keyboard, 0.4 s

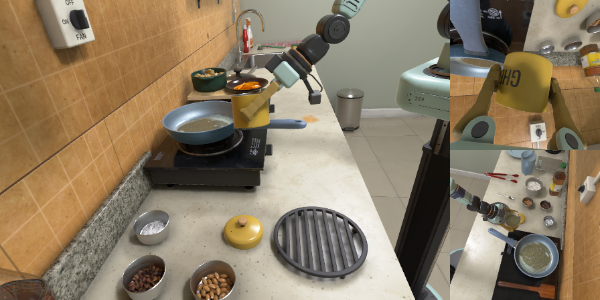R 35 227 575, -75 66 -2, -20 -25 -95, 83. Camera 1310, -5 49 87, 99 10 0

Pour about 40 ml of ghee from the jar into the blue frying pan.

> a41 r9 w44 k10 e13 l1 x13
